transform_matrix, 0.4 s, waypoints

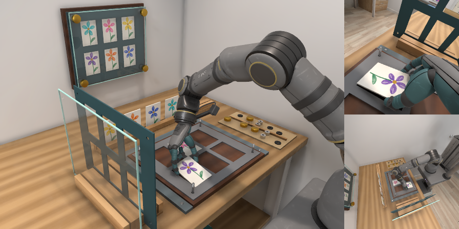R 434 111 34, -40 -5 -91, 2 100 -7, 40, tips 13 4 105, 13 76 105, 5 37 53. Base. Camera 7 580 511, 64 -62 -45, -68 -73 2
matrix: -0.916 0.023 -0.401 0.434 0.049 0.997 -0.053 0.111 0.399 -0.069 -0.914 0.034; gripper: 0.040; thumb: 0.013 0.004 0.105; index: 0.013 0.076 0.105; middle: 0.005 0.037 0.053
base: 0.000 0.000 0.000

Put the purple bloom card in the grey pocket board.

matrix: -0.915 0.023 -0.402 0.433 0.048 0.997 -0.052 0.111 0.400 -0.067 -0.914 0.034; gripper: 0.042; thumb: 0.013 0.003 0.105; index: 0.013 0.077 0.105
